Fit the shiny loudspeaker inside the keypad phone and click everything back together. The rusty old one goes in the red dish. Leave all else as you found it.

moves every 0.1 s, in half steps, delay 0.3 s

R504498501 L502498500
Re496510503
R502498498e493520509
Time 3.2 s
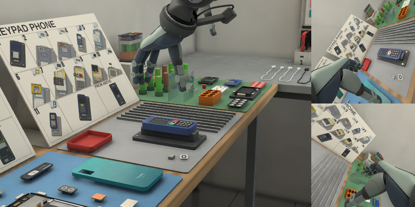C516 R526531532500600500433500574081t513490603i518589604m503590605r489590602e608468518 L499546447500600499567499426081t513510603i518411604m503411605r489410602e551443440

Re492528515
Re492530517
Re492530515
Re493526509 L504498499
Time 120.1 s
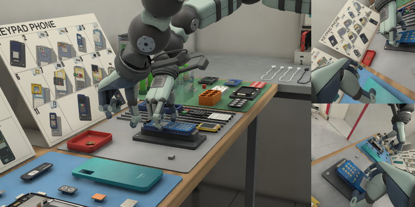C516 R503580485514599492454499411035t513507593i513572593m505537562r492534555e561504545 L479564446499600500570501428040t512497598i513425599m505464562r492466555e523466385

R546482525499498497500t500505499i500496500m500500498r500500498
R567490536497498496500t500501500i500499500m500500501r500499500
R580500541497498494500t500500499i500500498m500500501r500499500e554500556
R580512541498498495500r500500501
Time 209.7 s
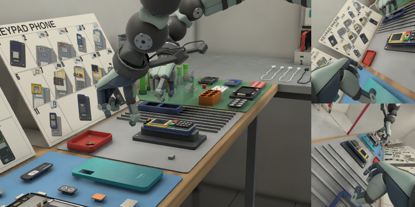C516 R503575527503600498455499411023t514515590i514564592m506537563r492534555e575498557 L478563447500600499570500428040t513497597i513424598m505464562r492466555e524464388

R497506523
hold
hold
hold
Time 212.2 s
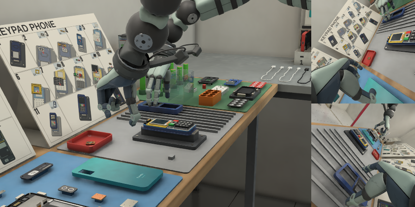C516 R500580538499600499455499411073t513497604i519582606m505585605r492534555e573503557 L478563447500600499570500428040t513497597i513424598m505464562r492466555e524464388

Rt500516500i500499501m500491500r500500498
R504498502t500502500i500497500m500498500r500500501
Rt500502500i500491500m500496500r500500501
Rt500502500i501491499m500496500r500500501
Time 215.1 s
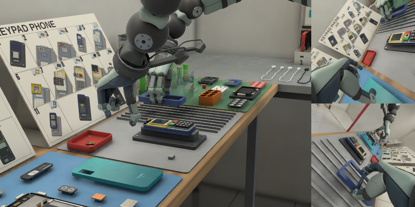C516 R502573519499600499455499411046t513510605i520568605m505569605r492536547e573497556 L478563447500600499570500428040t513497597i513424598m505464562r492466555e524464388

R510500403e471502470
R509500412e472502469
R508498431e476502473
R507498454
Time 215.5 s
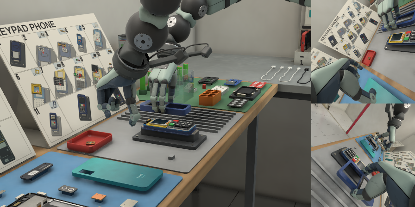C516 R503573498499600499455499411046t513510605i520568605m505569605r492536547e568496550 L478563447500600499570500428040t513497597i513424598m505464562r492466555e524464388

R505498478
R504500493
hold
hold
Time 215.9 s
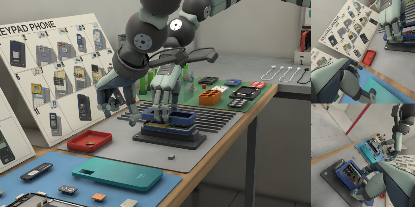C516 R504573484499600499455499411046t513510605i520568605m505569605r492536547e565496546 L478563447500600499570500428040t513497597i513424598m505464562r492466555e524464388

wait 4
R504506502503500499500
R504512502503502499500
R502514501
R502514501
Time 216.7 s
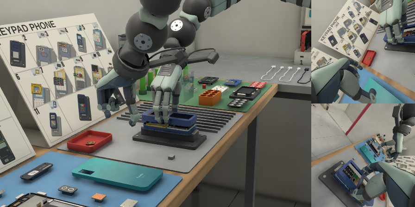C516 R504574484500600500455500411046t513510605i520568605m505569605r492536547e564496546 L478563447500600499570500428040t513497597i513424598m505464562r492466555e524464388

R502512501
R502510501500500500500
R503506499
hold
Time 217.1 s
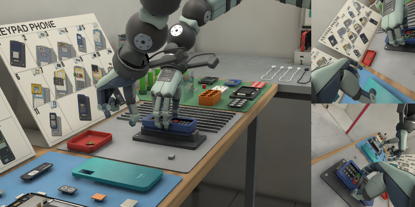C516 R504577484500600500454500411046t513510605i520568605m505569605r492536547e564498545 L478564447500600499570500428040t513497597i513424598m505464562r492466555e524464388

hold
R502508501
R502512501
R504518502
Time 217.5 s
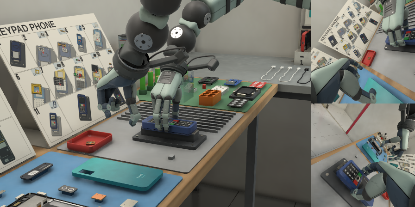C516 R504578484500600500454500411046t513510605i520568605m505569605r492536547e563498545 L478563447500600499570500428040t513497597i513424598m505464562r492466555e524464388

R504522502
hold
hold
hold
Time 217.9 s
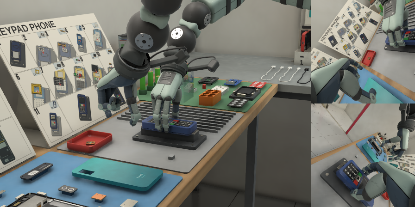C516 R504578484499600500454499411046t513509604i520568605m505568605r492536547e563499545 L479563447500600499570500428040t513497597i513424598m505464562r492466555e523464388

hold
R504520502
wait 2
R504524502t504544484i498477495m500479494
R504528502t505547482i498476494m500478493
Rt505547481
Ri497476494
hold
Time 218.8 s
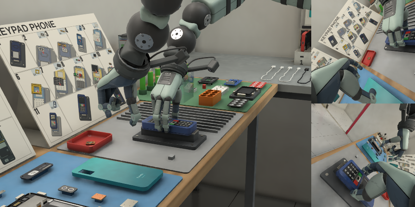C516 R504578484499600500454499411045t513509604i520567605m506567604r492536547e563499545 L479563447500600499570500428040t513497597i513424598m505464562r492466555e523464388

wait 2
R505516503
R505510503
R504504502
R504498502t503538489i498482497m499484496
R504498502t501514499i499494500m499494499
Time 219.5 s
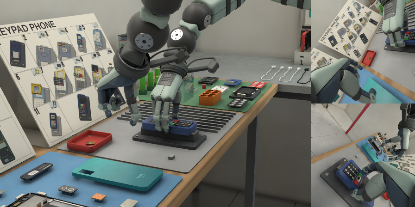C516 R504579484499600500454500411045t513509604i520567605m506567604r492536547e563499545 L478563447500600499570500428040t513497597i513424598m505464562r492466555e523465388

Rt500499500i500500499m500499500
Ri500500499m500500499
Rt500499500i500501500m501500500
Rm501500500
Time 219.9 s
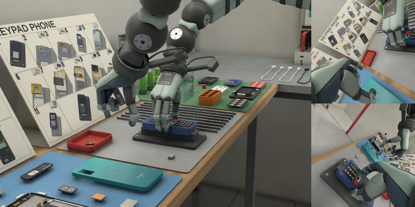C516 R504578484500600500454500411047t513508604i520568605m506568604r492536547e563499545 L478563447500600499570500428040t513497597i513424598m505464562r492466555e524464388

Rt500498499i500502500m500502500
Rt500495499i500506500m500506500r500499502
Rt500494500i500510500m499511500r500498505
Rt500496501i500507501m499508501r500498507
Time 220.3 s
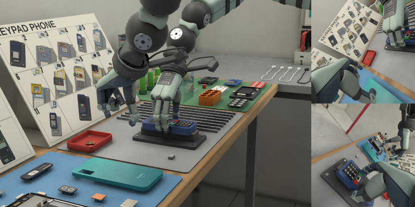C516 R504578484500600500454500411051t513506604i520570605m507570604r492536547e563498545 L478563447500600499570500428040t513497597i513424598m505464562r492466555e524464388

Rt500499501i500502501m499503501
Rt500502500i500498500m499498500r500500504
Ri500497500m500497500
hold
